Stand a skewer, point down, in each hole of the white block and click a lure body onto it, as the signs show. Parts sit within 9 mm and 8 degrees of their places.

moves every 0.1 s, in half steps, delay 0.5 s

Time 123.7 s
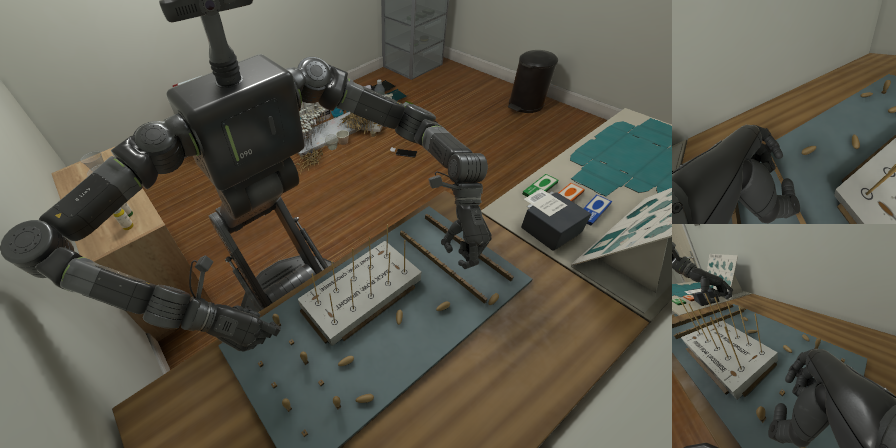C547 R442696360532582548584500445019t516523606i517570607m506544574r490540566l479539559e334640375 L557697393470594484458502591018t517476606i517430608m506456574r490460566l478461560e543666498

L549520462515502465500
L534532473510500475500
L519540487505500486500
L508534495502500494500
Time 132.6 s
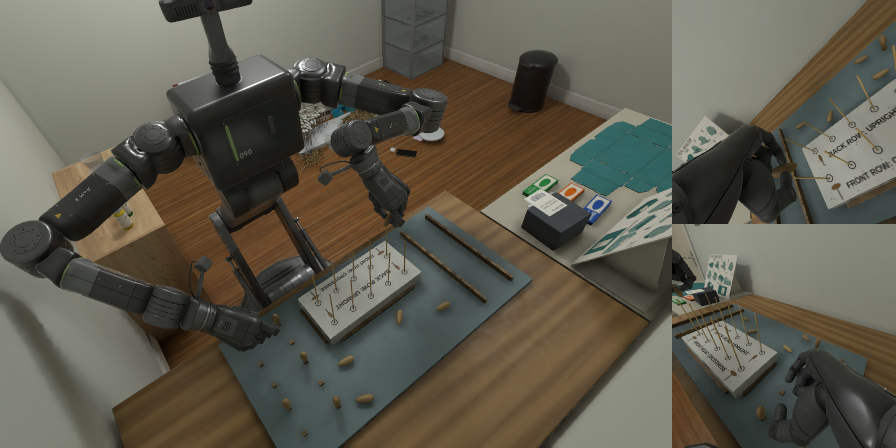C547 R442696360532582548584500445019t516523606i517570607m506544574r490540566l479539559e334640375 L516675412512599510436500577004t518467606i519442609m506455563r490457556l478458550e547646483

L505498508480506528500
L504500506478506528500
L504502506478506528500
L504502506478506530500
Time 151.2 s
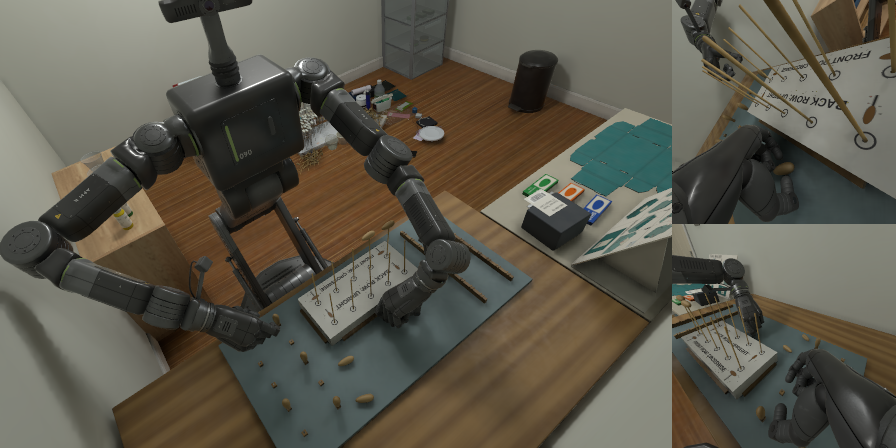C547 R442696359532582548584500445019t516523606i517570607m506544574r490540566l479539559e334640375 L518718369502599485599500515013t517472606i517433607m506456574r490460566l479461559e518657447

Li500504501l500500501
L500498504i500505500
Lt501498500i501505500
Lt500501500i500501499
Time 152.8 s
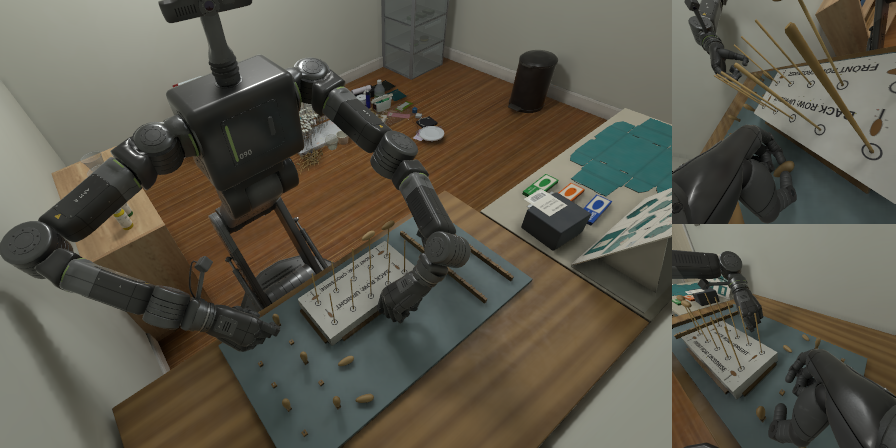C547 R442696360532582548584500445019t516523606i517570607m506544574r490540566l479539559e334640375 L518710369504599485597500523003t518467606i519441608m506456568r490460560l479461554e525656453

L489432511500458500500
L489432513500460502500m500499498r499499499l500499499e526470526
L491432513500460502500e524466522
L491438515500460500500
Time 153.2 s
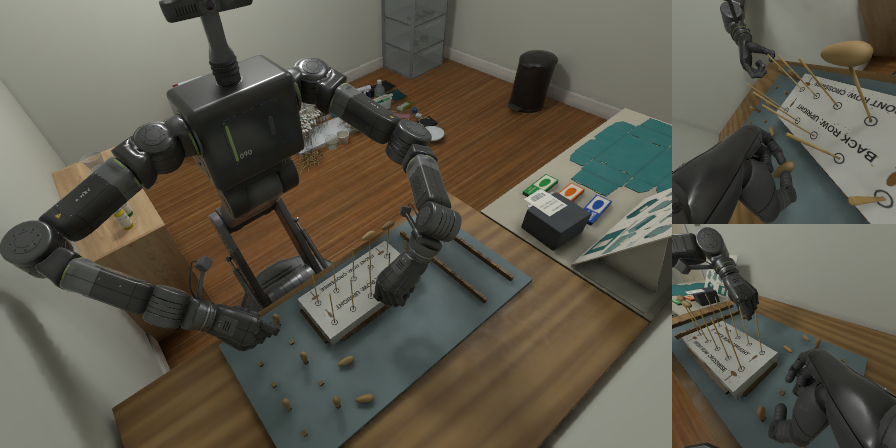C547 R442696360532582548584500445019t516523606i517570607m506544574r490540566l479539559e334640375 L516696372507599486588500548003t518467606i519441608m506456565r490459558l479460552e534655463

L487448515500458500500r500498499l500499500
L487456517500458500500
L483468517500460502500
L483478519500460500500
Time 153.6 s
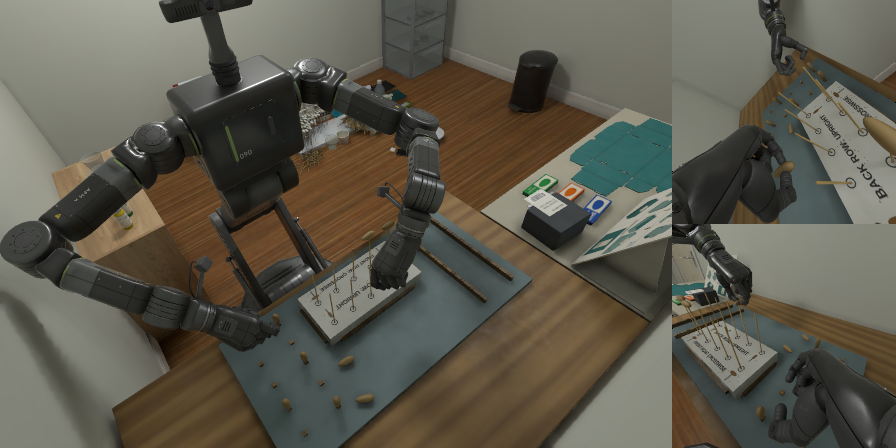C547 R442696360532582548584500445019t516523606i517570607m506544574r490540566l479539559e334640375 L514683374511599489571500571003t518467606i519441608m506455563r490459557l478459551e540649469

L484488521500460500500
L482494523500458500500
L482496523500460500500
L480498524500460500500
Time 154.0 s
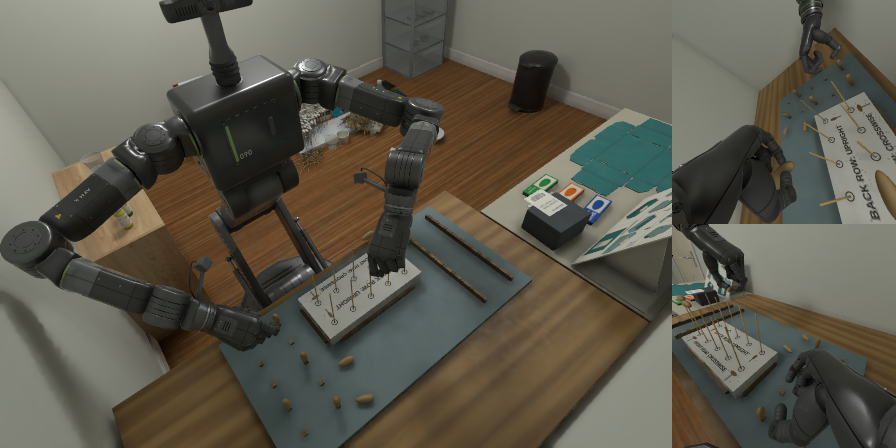C547 R442696360532582548584500445019t516523606i517570607m506544574r490540566l479539559e334640375 L511674377514599492548500588003t518467606i519441608m506455562r490457556l478458551e542644472

L480498524500460500500
L482498523500460500500
L482496521500460500500
L482498521500458500500e491494481
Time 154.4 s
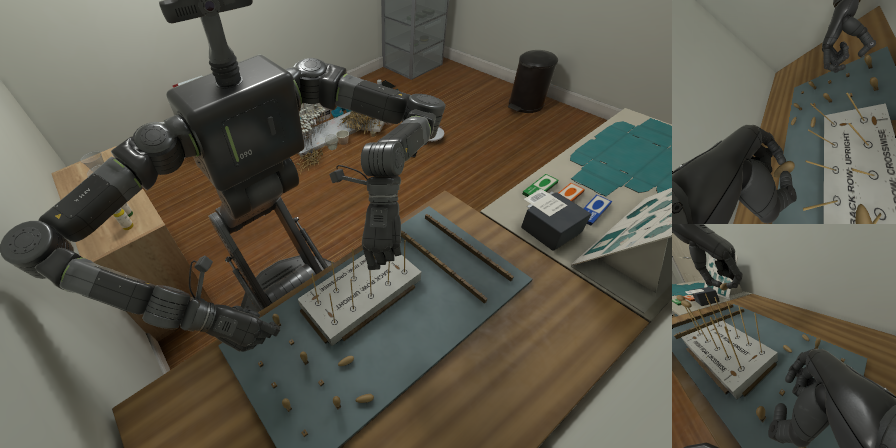C547 R442696359532582548584500445019t516523606i517570607m506544574r490540566l479539559e334640375 L508673381516599497522500598003t518467606i519441608m506455562r490457556l478458551e543643473

L482498523500458500500e488492477
L482498523500460500500e486494475
L482498523500460500500
L480498522500460500500
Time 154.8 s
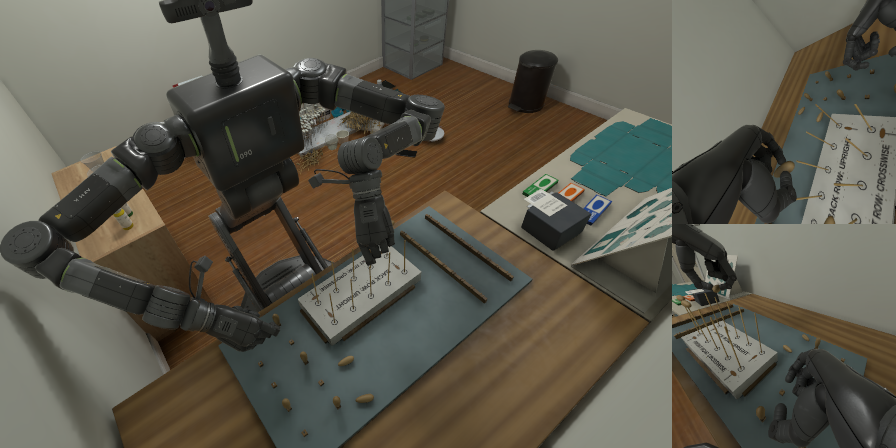C547 R442696360532582548584500445019t516523606i517570607m506544574r490540566l479539559e334640375 L504673385516599501494500600003t518467606i519441608m506455562r490457556l478458551e542643470

L482498523500460500500e482488469
L482500523502460500500e484468469
L485502519500466500500e488462475
L489510515500474500500e491474483
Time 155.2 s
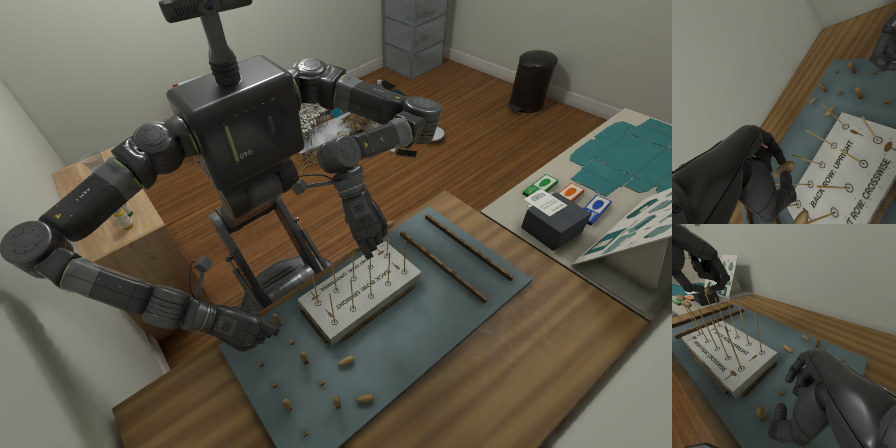C547 R442696360532582548584500445019t516523606i517570607m506544574r490540566l479539559e334640375 L500673389515599505466500594003t518467606i519441608m506455562r490457556l478458551e539642465

L493512511500486500500e493486490
L496508506500492500500e496486494
Le498488496
L500500504
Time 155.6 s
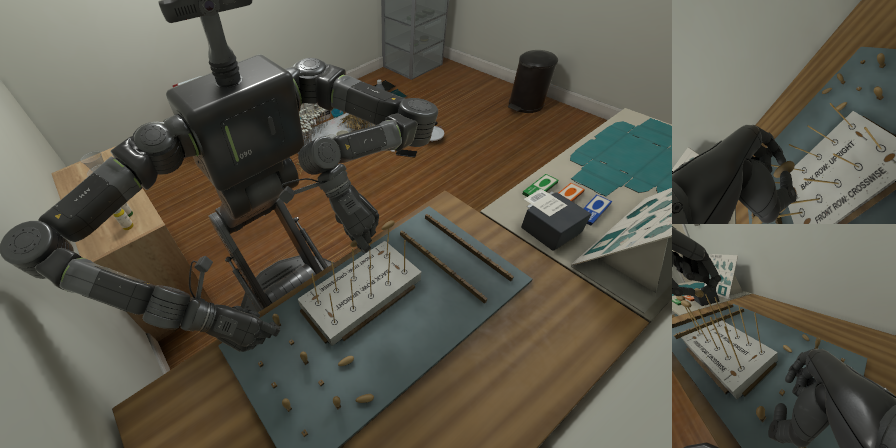C547 R442696360532582548584500445019t516523606i517570607m506544574r490540566l479539559e334640375 L496673393513599509442501581003t518467606i519441608m506455562r490457556l478458551e536638460

hold
hold
hold
L494508504500496500500e498498494
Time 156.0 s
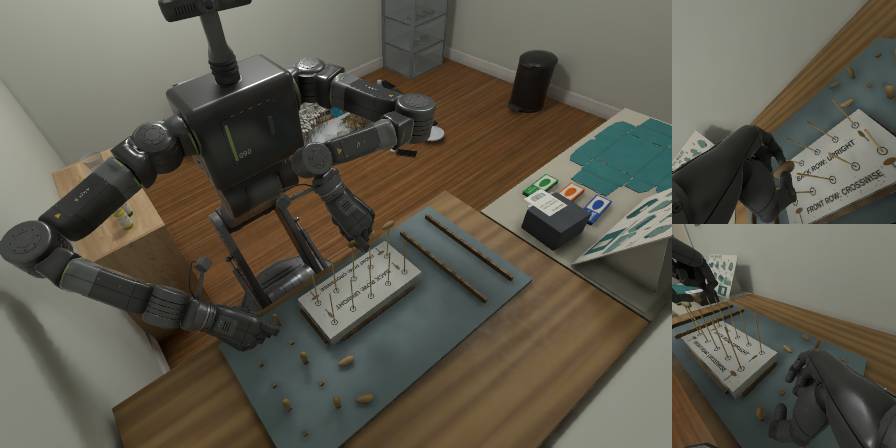C547 R442696360532582548584500445019t516523606i517570607m506544574r490540566l479539559e335640375 L495675394512599510436501577003t518467606i519441608m506455562r490457556l478458551e535635459

L488516507500494500500e493494490
L490516505e493492490
L496508502e498486496
L500508504e498486498
L500504504e500484500
L500506504500500502500e500486500
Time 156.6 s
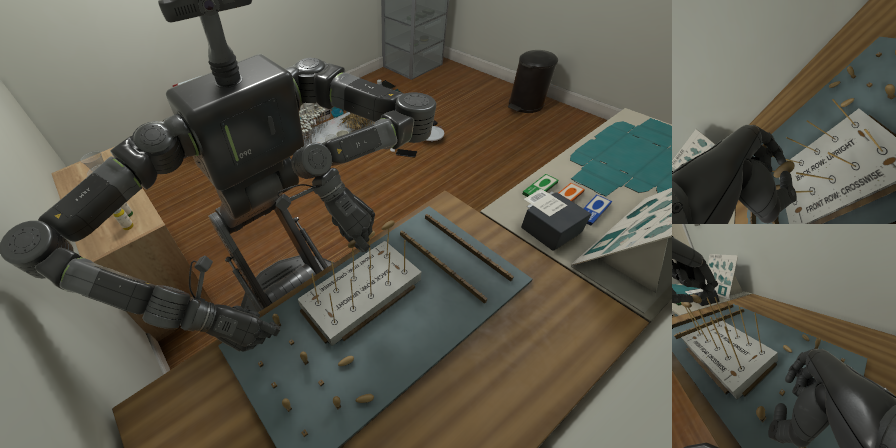C547 R442696360532582548584500445019t516523606i517570607m506544574r490540566l479539559e334640375 L495676395512599510435500576003t518467606i519441608m506455562r490457556l478458551e535634458

L500508502e498488498
L498502498
L494500498
L492500499
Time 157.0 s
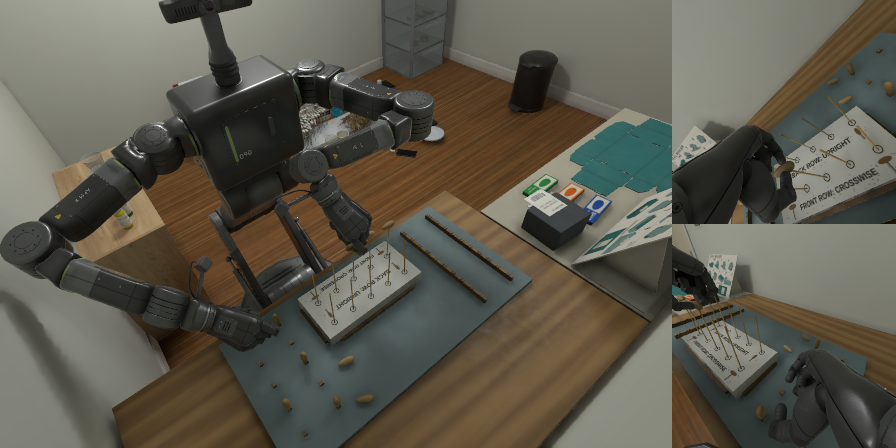C547 R442695359532582548584500445019t516523606i517570607m506544574r490540566l479539559e334640375 L494679395512599510434501575003t518467606i519441608m506455562r490457556l478458551e534631457

L494500498
L498498498
hold
L500498502
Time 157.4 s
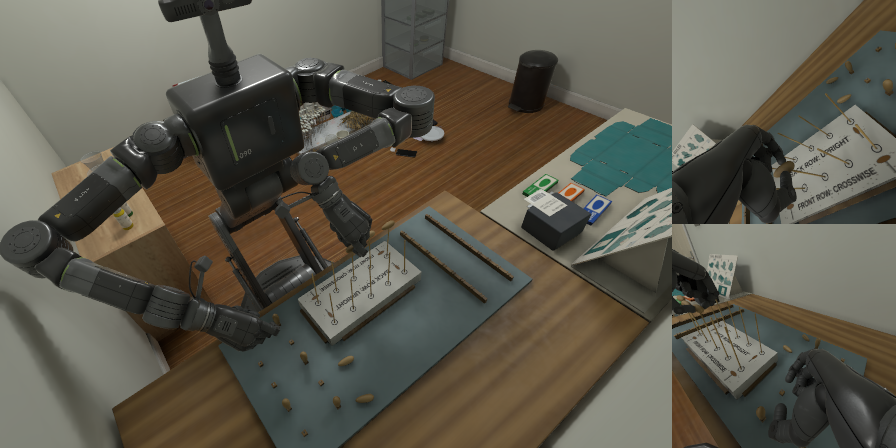C547 R442696359532582548584500445019t516523606i517570607m506544574r490540566l479539559e335640375 L493680395512599510434500575003t518467606i519441608m506455562r490457556l478458551e534630457

hold
hold
hold
hold
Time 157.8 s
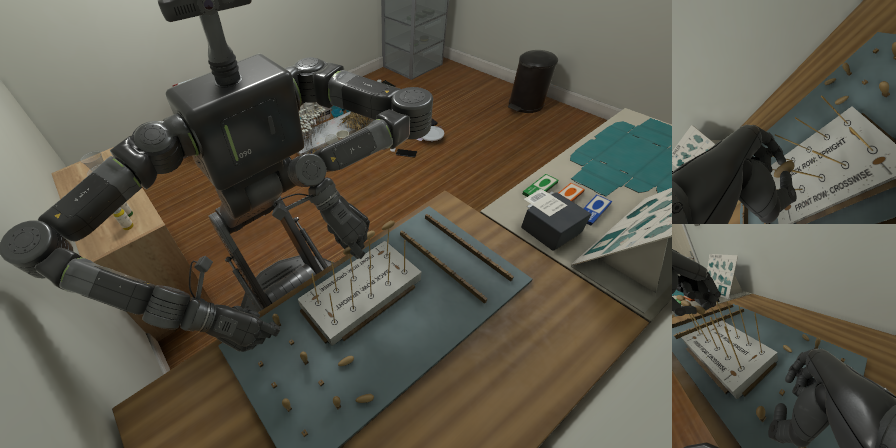C547 R442696359532582548584500445019t516523606i517570607m506544574r490540566l479539559e335640375 L492680394512599510434500575003t518467606i519441608m506455562r490457556l478458551e533630456

R516500499495506510500 L500496504t500496498i501505497
R532502494491512519500 Lt500499499i500502499
R547502490488516525500 Lt500501500i500499500
R553506486486520529500 L502498502t500502500i500498500
R557506484484522531500e577492460 Lt500503500i500498500
R555506484484522531500 L500496502t500503501i500498500
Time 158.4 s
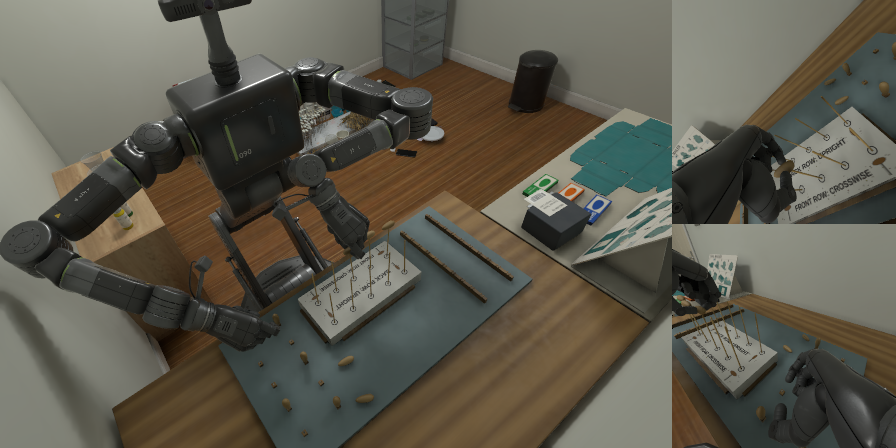C547 R442696359530583547583501444019t516523606i517570607m506544574r490540566l479539559e335640375 L492680394512599510434500575003t518467606i519441608m506455562r490457556l478458551e533630456

R555504484484522529500 L500494502t499506501i499493499m500501502r500501502l500501501
R557504486482522529500 L500490502t499508501i499490499m500501506r500502504l501502503
R557506486482522531500 L500480504t499506500i499492499r500503505l501502505
R557506486484522531500 L504470504t499503499i499496500m500500506r500501506l500500504e502468504
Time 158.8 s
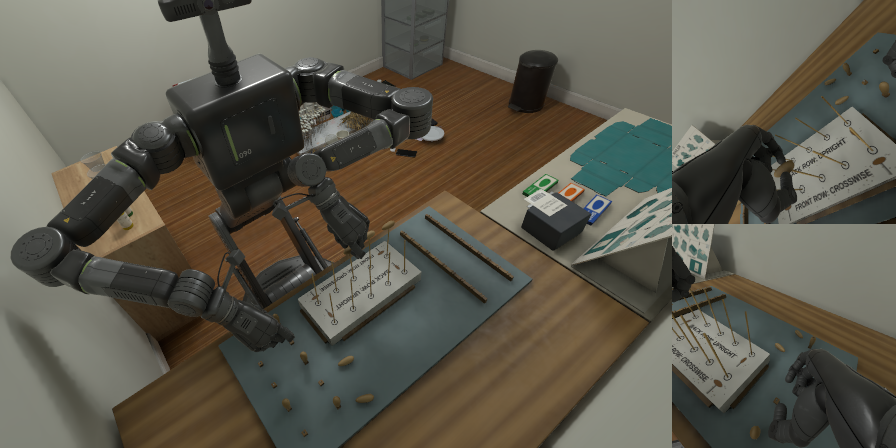C547 R452698356519591536574511434019t516523606i517570607m506544574r490540566l479539559e348639367 L492680394512599510434500575006t518469606i519439609m506455562r490457556l478458551e533630456

R557506486484520531500 L524470502494508506500m500500506l500501503e524472532
R555506486484520529500 L548478498489518515500m500500505r500500504l500500502e547492565
R557508486484520531500 L568490499486526521500r500500502e563514596
R559508486484522531500 L578496498484528525500r500500502l501500502
